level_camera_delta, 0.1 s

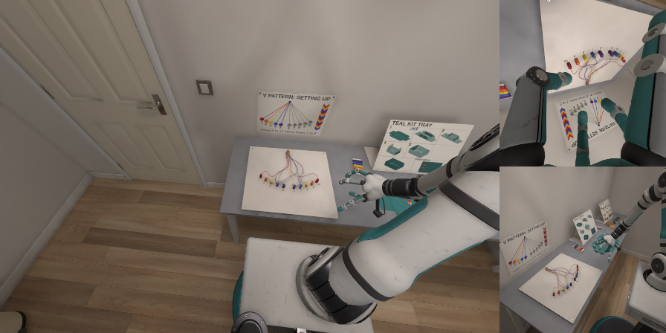R 428 682 390, -42 76 49, -50 -65 58, 64, tips 0 -40 146, 113 -37 129, 24 32 146, -24 33 147, -113 -37 129. Base. Camera 1704, 0 81 59, 100 0 0

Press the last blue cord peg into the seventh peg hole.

R500501500500500500501t500499500i500500500m500501500r500500500l501500501 B500500500
